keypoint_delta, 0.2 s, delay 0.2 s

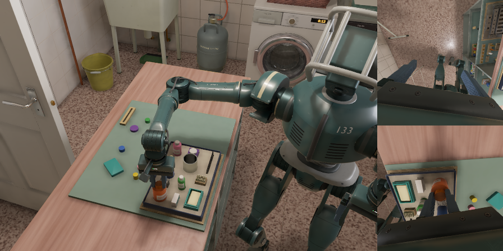R -106 914 699, 0 100 0, -99 0 12, 26. L 424 747 429, 0 100 0, -80 0 60, 110. Base. Camera 1024, 0 68 73, 100 1 0

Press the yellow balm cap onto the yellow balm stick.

R500500500509500499491500501 L500499500 B500500500
